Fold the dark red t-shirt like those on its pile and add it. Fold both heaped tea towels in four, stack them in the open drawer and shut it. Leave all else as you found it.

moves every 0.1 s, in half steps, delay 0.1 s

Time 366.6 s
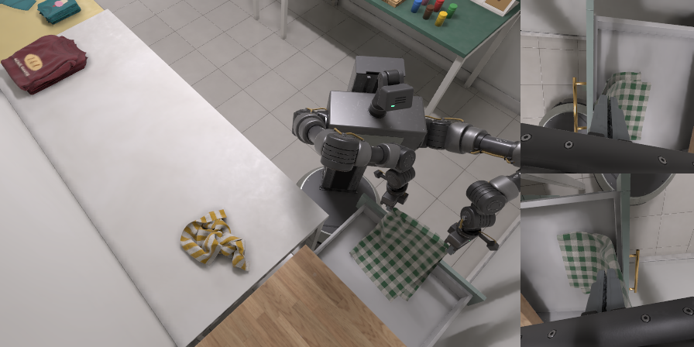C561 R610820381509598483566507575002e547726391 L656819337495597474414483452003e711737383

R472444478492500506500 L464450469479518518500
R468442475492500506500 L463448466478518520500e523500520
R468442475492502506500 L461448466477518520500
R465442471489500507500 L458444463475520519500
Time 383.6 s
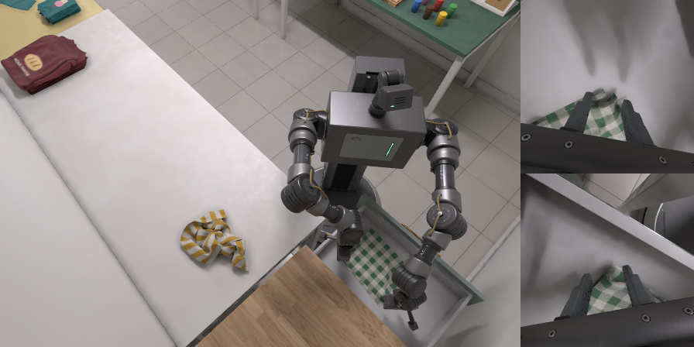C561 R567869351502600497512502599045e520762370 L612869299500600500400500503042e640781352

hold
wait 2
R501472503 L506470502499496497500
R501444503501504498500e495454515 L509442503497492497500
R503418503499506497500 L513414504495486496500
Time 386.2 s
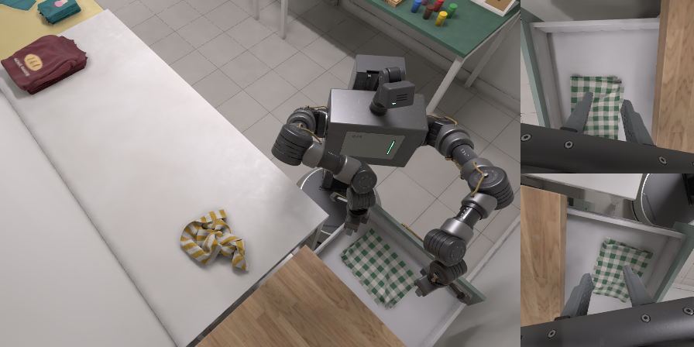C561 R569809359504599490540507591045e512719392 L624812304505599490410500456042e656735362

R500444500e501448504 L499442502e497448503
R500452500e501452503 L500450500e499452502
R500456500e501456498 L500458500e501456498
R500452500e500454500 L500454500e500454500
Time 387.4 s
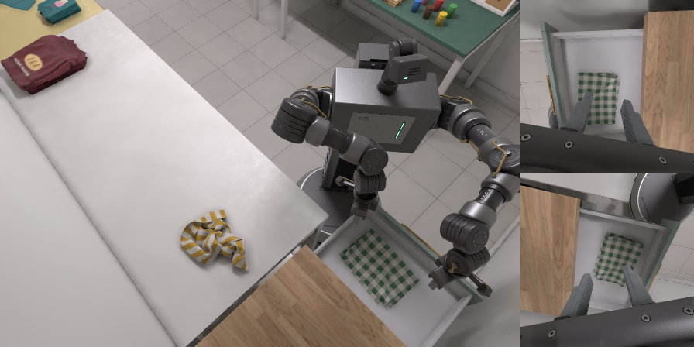C561 R569781359504599490540507591045e512691393 L624783304504599490410499456042e656707362

R499484502 Le503482497
R500496500 L500496500
hold
hold
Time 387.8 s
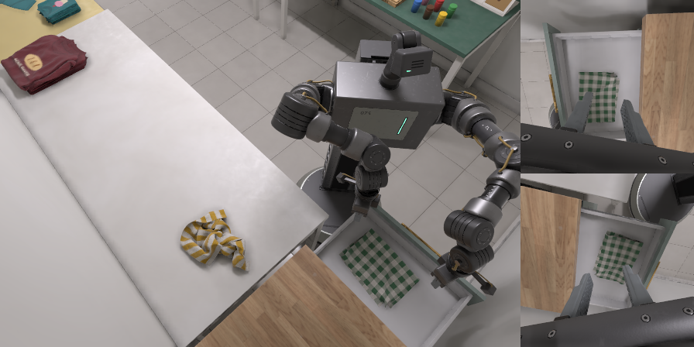C561 R569778359504599490540507591045e512688392 L624781304505599490410500456042e656705362

hold
hold
B500500498
B500500493
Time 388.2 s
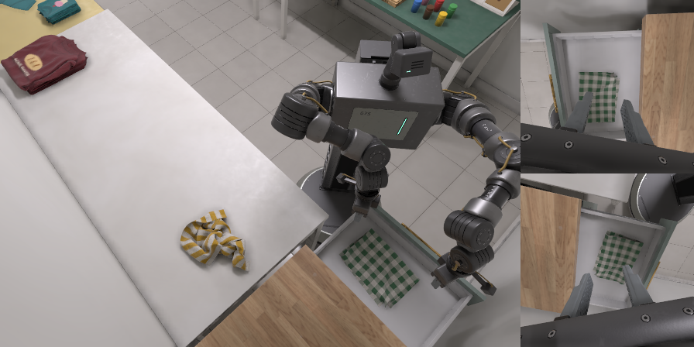C561 R569778359504599490540507591045e512688392 L624780304505599490410500456042e656705362

B500500487
B500500480
B500500474
R497500501 L497498501 B500500468
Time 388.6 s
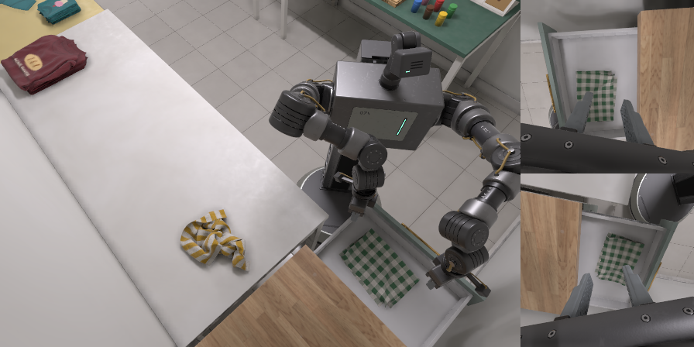C561 R564778360504599490544507590045e508688396 L617780303504599490409500460042e651705359

R497500501 B500500462
L497500501 B500500457
R497498501 B500500452
L497500501 B500500447
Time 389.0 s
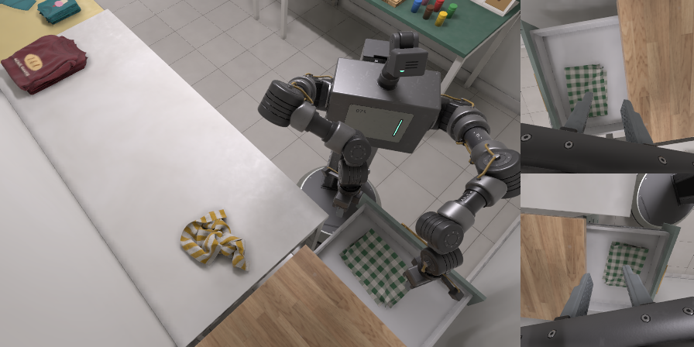C561 R552778365503599490554507584045e499688408 L598780302503599489405500470042e637705353

B500500441
R499500502500502500500 B500500437
L497498501 B500500433
B500500429
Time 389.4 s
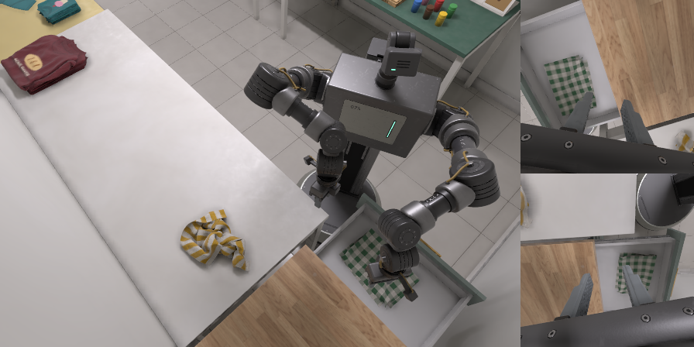C561 R537778373501599489566507575045e492688421 L573781304501599489401500484042e621705349

B500500424
B500500421
B500500419
R499498502 B500500416
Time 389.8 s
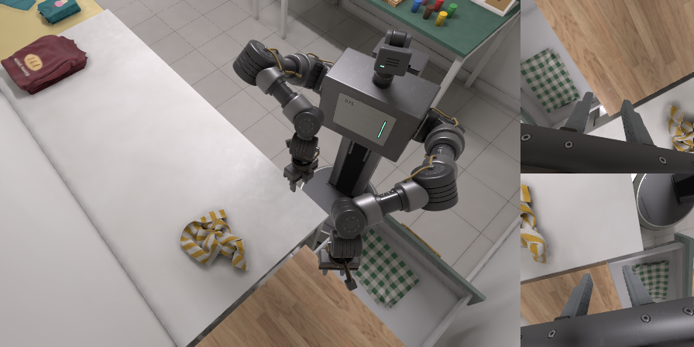C561 R515778390499599489582507557045e483688452 L534780315499599489400500509042e588705348

B500500415
L499500502 B500500412
B500500411
B500500410
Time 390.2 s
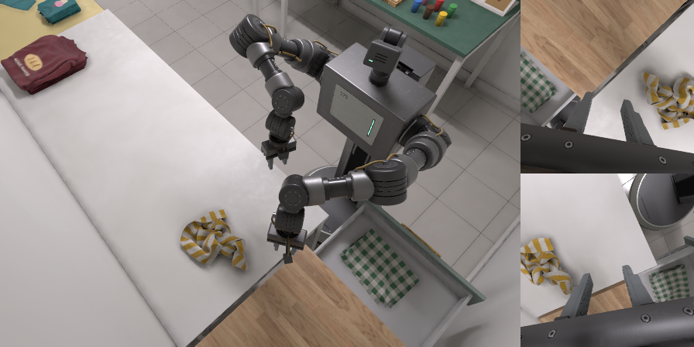C561 R498778413496599490593507535045e482688481 L497781335496599490406500533042e558705354

B500500410
B500500409
B500500410
B500500411
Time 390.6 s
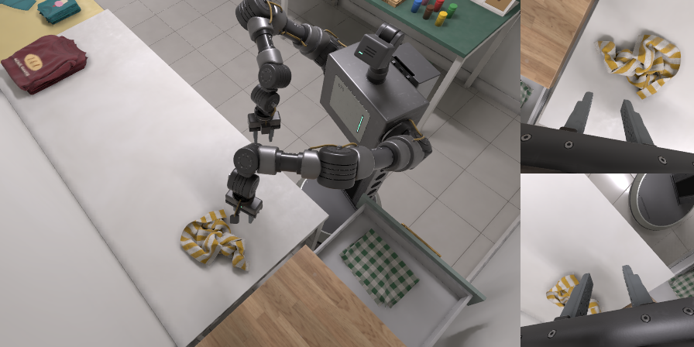C561 R487778441494599491599507509045e489688510 L466781366494599491417500556042e529705369

B500500412
B500500413
B500500415
B500500418
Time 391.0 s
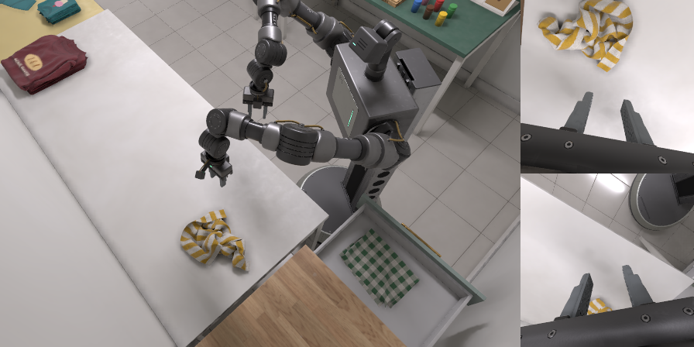C561 R483778466492599493599507487045e498688531 L446781398492599493432500573042e511705384

B500500420
L501498498 B500500423
B500500427
B500500431
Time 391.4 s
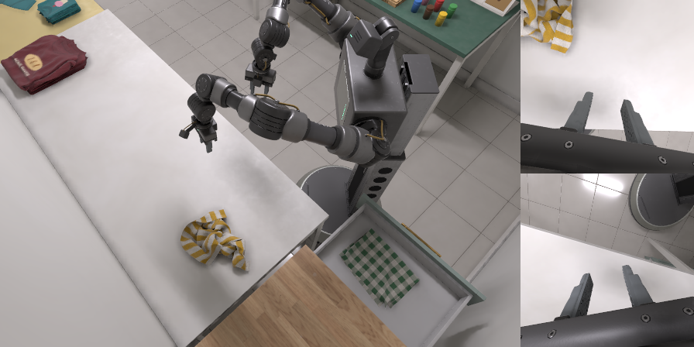C561 R486778496490599495592507463045e519688556 L433780439490599495453500588042e491705411

R501500498 B500500435
B500500440
B500500444
L501500498 B500500449
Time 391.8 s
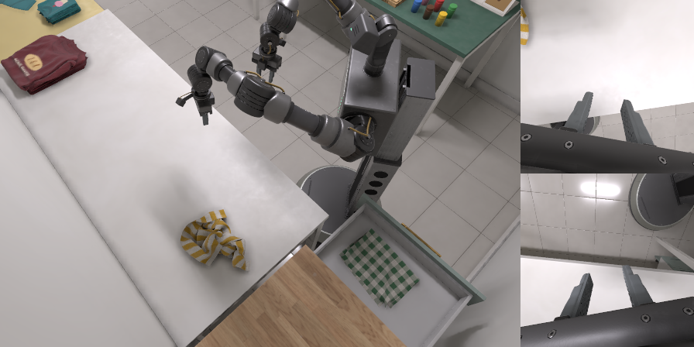C561 R493778516490599497584507446045e536688568 L430780470489599497469500595042e482705431

B500500455
L501500496 B500500460
B500500466
B500500472
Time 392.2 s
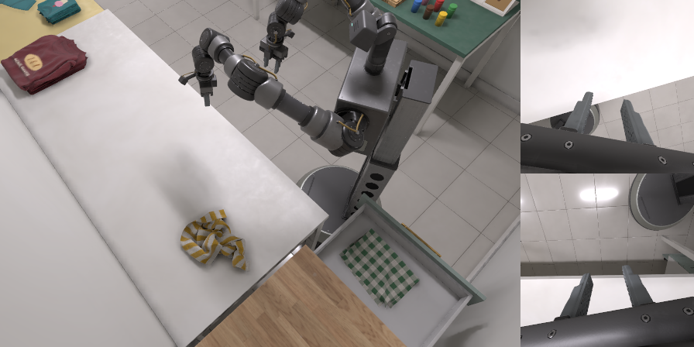C561 R499778529489599498577507436045e548688575 L431781491489599498482500598042e478705445

R499500497 B500500478
B500500485
R499500497500498500500 L499500497 B500500490
hold
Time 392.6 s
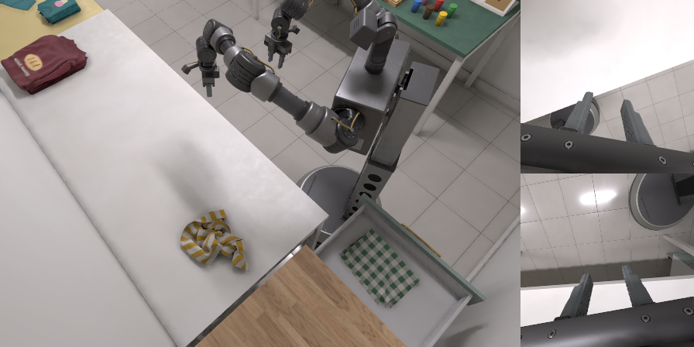C561 R503778534489599499573507432045e553688577 L433780500489599499488500599042e477705451

hold
hold
hold
hold
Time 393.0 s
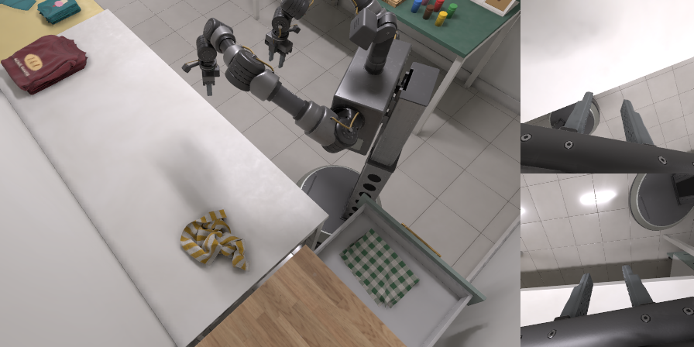C561 R503778534489599499573507432045e553688577 L433781501489599499488500599042e477705451

B501500500
B506500500
B516500499
B528500499
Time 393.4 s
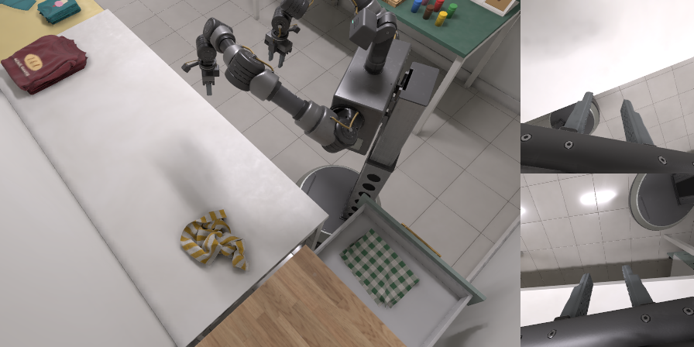C561 R502777535489599499573508432045e551688579 L431780501489599499488499599042e474705452

B539500499
B549500499
B557500499
B563500499
